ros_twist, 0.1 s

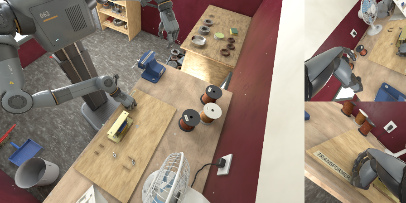R 471 27 11, 2 1 -100, 94 34 2, 4, tips 17 30 107, 25 57 109, 6 44 75, -13 40 67. L 483 296 335, 0 0 -100, -97 26 0, 35, tips 17 -11 112, 27 -82 114, 6 -44 75, -13 -40 67. Camera 840 -206 790, -32 40 -86, 72 69 5

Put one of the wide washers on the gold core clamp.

right_twist: {linear: {x: 0.006, y: 0.000, z: 0.039}, angular: {x: 0.00, y: 0.00, z: 0.00}}
right_gripper: {position: 0.000}
right_thumb: {thumb_x: 0.000, thumb_y: 0.000, thumb_z: 0.000}
right_index: {index_x: 0.000, index_y: 0.000, index_z: 0.000}
right_middle: {middle_x: 0.000, middle_y: 0.000, middle_z: 0.000}
right_ring: {ring_x: 0.000, ring_y: 0.000, ring_z: 0.000}
left_twist: {linear: {x: 0.000, y: 0.000, z: 0.000}, angular: {x: 0.00, y: 0.00, z: 0.00}}
left_gripper: {position: 0.035}
left_thumb: {thumb_x: 0.000, thumb_y: 0.000, thumb_z: 0.000}
left_index: {index_x: 0.000, index_y: 0.000, index_z: 0.000}
left_middle: {middle_x: 0.000, middle_y: 0.000, middle_z: 0.000}
left_ring: {ring_x: 0.000, ring_y: 0.000, ring_z: 0.000}
